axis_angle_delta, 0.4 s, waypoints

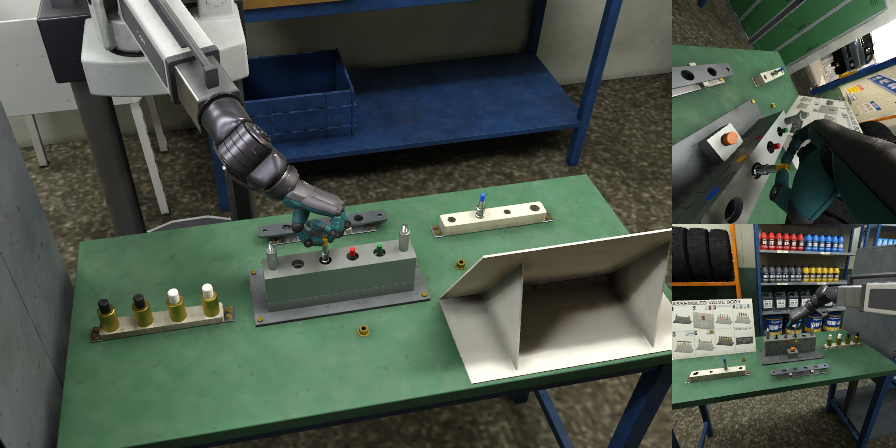R 650 289 138, 39 3 -92, -3 100 2, 0, tips 18 37 104, 21 56 104, 7 33 70, -8 28 64, -17 31 56. Base. Camera 1531 130 1014, -72 14 -68, 21 98 -1

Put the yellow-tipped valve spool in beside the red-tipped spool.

position: 0.0 -0.1 -2.7; rotation: -0.97 -0.19 -0.13 0.4; thumb: 0.1 0.4 -0.3; index: -0.1 -0.7 -0.4; middle: 0.0 0.0 0.0; ring: 0.0 0.0 -0.1; little: 0.1 0.0 0.0
base: 0.0 0.0 0.0
